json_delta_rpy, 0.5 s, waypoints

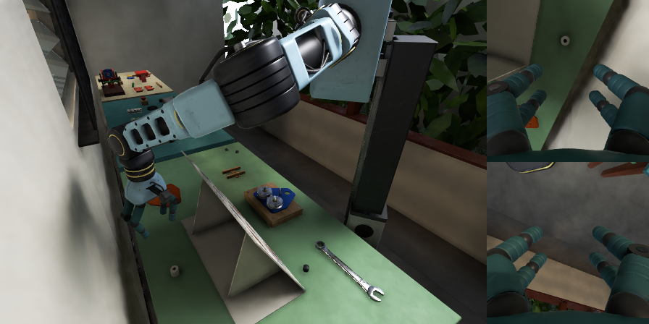R 264 -428 384, 0 0 -100, 99 -17 0, 56, tips 19 -36 130, 19 36 131, -19 36 131, -19 -36 131. L 393 483 187, -1 0 -100, 30 95 -1, 56, tips 19 36 131, 19 -36 131, -19 -36 131, -19 36 131. Base. Camera 1 823 620, 35 -79 -50, -92 -39 -2

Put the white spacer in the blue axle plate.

{"right": {"position": {"x": 0.2, "y": 0.2, "z": -0.1}, "rotation": {"roll": 0.0, "pitch": 0.1, "yaw": 0.0}, "grip": 0.51, "thumb": {"thumb_x": 0.0, "thumb_y": -0.4, "thumb_z": 0.0}, "index": {"index_x": 0.0, "index_y": 0.3, "index_z": 0.0}, "middle": {"middle_x": 0.0, "middle_y": -0.2, "middle_z": 0.0}}, "left": {"position": {"x": -8.2, "y": 3.4, "z": -112.0}, "rotation": {"roll": 0.4, "pitch": -0.7, "yaw": 30.0}, "thumb": {"thumb_x": 0.0, "thumb_y": 0.1, "thumb_z": 0.0}, "index": {"index_x": 0.0, "index_y": 0.0, "index_z": 0.1}, "middle": {"middle_x": 0.0, "middle_y": 0.0, "middle_z": -0.4}, "ring": {"ring_x": 0.0, "ring_y": 0.1, "ring_z": 0.0}}}
